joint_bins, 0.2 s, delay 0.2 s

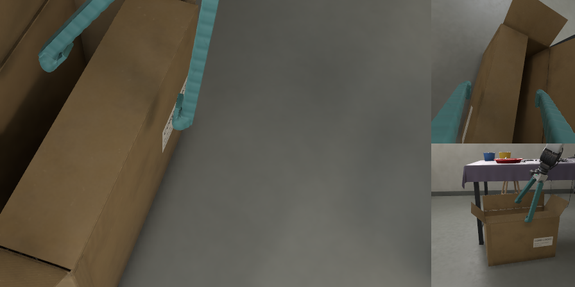R joints -20 45 102 50 17 44, 969 423 424, 26 34 -90, 90 26 36, 190. Torso joints 108. Camera 648 826 1094, 18 -50 -85, -88 -47 9

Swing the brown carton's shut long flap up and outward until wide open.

128 139 123 146 125 109 255 128
